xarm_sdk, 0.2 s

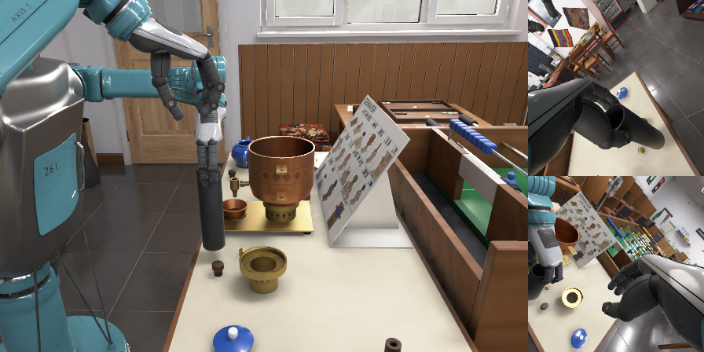R 538 -259 378, 8 3 -100, 94 33 9, 23, tips 15 28 124, 24 66 125, 6 66 125. L 531 -96 199, 1 -4 -100, -17 98 -4, 43, tips 15 -19 124, 24 -76 125, 6 -77 125. Base. Camera 662 -866 529, -2 92 -40, 100 2 -1
right.set_servo_cartesian([538.4, -259.0, 378.0, 175.1, -0.3, 109.5])
right.set_gripper_position(206)
right.move_thumb(15.0, 27.7, 124.0)
right.move_index(23.8, 65.8, 125.1)
right.move_middle(6.4, 66.1, 124.9)
left.set_servo_cartesian([531.5, -95.8, 199.5, -177.8, 0.0, -170.3])
left.set_gripper_position(377)
left.move_thumb(15.1, -18.8, 124.3)
left.move_index(23.6, -76.2, 125.5)
left.move_middle(6.1, -76.6, 125.2)
base.move(0.0, 0.0, 0.0)

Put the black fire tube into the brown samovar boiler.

right.set_servo_cartesian([538.1, -258.8, 377.8, 175.1, -0.3, 109.5])
right.set_gripper_position(208)
right.move_thumb(15.0, 27.5, 124.0)
right.move_index(23.7, 66.4, 125.1)
right.move_middle(6.4, 66.5, 124.9)
left.set_servo_cartesian([531.8, -95.8, 205.1, -177.8, 0.1, -170.2])
left.set_gripper_position(245)
left.move_thumb(16.1, -37.8, 120.3)
left.move_index(22.5, -65.3, 123.5)
left.move_middle(6.1, -66.6, 122.2)
